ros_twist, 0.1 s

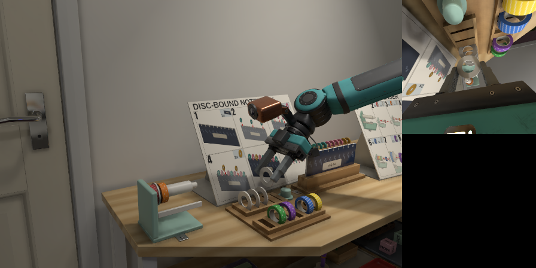R 615 486 93, 8 69 -72, -99 10 -1, 50. Base. Camera 116 1070 371, 78 -58 -22, -59 -81 0

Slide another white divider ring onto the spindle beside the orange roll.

twist: {linear: {x: 0.083, y: 0.190, z: 0.098}, angular: {x: 0.01, y: -0.32, z: 0.00}}
gripper: {position: 0.048}
cmd_vel: {linear: {x: 0.000, y: 0.000}, angular: {z: 0.00}}
